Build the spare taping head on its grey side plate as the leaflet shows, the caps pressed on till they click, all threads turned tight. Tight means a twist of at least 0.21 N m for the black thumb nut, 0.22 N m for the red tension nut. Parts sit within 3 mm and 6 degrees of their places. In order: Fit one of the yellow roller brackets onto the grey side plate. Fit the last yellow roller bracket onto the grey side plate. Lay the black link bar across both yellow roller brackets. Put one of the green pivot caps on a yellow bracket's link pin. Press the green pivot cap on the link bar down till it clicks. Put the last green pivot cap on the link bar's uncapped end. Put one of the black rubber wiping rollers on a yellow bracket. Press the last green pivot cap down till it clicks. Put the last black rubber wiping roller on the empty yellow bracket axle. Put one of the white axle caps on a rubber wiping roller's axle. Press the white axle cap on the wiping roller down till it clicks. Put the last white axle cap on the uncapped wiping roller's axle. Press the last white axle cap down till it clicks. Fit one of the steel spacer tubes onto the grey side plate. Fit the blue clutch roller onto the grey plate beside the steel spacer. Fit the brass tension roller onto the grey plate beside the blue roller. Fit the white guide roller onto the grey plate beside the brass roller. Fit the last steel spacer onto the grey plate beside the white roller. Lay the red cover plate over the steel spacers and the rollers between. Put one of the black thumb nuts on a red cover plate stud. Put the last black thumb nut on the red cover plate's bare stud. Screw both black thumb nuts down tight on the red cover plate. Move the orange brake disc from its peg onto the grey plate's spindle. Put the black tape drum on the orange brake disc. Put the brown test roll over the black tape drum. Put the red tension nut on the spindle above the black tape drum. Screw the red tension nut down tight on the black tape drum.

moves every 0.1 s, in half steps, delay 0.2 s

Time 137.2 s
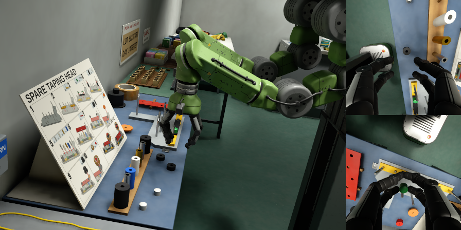C520 R523604569501600500527500404000t518494646i518508646m482516646r482483646e596565581 L518605487501600501403501525043t518530647i518471646m482471647r482530647e594563487

hold
hold
hold
hold
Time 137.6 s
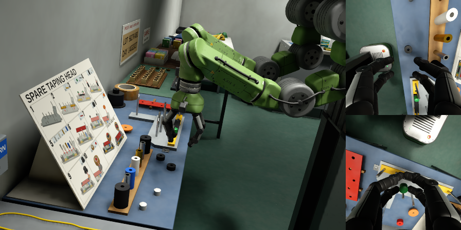C520 R524603570500600500527500404000t518494646i518508646m482516646r482483646e596565581 L520604488500600500403500525043t518530647i518471646m482471647r482530647e594563487

R506508499 L488490510
R506522497 L469486522
R502536498e504512499 L441492537
R499544496 L421502546
